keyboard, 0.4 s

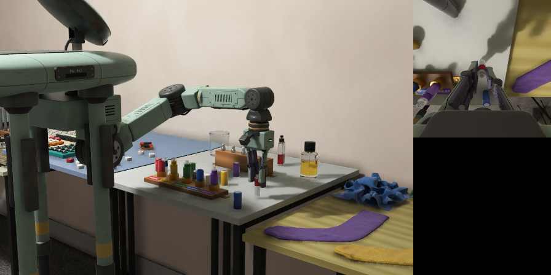R 162 440 1607, 0 100 0, 75 0 -67, 17. Base. Camera 512, 0 19 98, 100 0 0

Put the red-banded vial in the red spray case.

> a42 r40 w27 x17
